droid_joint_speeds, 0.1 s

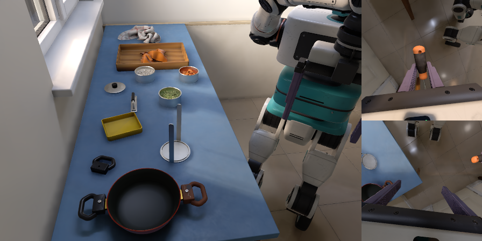R joints 128 -11 -118 40 -41 99 -135, 509 34 312, 1 0 -100, 0 100 0, 128. L joints 126 72 -116 120 -77 92 -22, 368 331 146, 0 0 -100, -93 -38 0, 32. Torso joints 265. Base. Camera 1036 3 660, -67 -41 -63, -53 85 2

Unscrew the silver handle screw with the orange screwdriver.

[0.02, 0.01, 0.00, 0.03, 0.00, -0.01, 0.01, 0.00, 0.01, 0.01, 0.00, 0.01, 0.00, 0.01, 0.01, 0.78, 0.000, 0.255, -0.007, -0.49]
